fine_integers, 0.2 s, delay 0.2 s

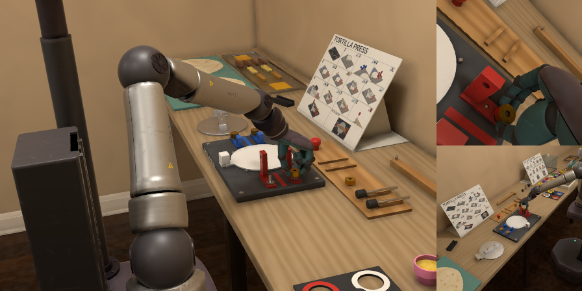R 466 401 50, -2 1 -100, 99 13 -2, 19, tips 15 30 124, 24 64 125, 6 64 125, -10 40 61, -21 40 56. Base. Camera -12 -822 682, 20 90 -39, 97 -25 -7
46576,40084,4988,-20565,-23513,135,1930,1473,2974,12394,2387,6363,12478,636,6444,12468,-1008,4033,6134,-2078,3954,5552,0,0,0

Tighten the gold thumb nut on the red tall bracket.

46593,40129,5108,-28815,-12489,82,376,1780,5436,11492,2187,5315,12184,536,5295,12017,-1008,4082,5806,-2127,4071,5221,3,-1,0
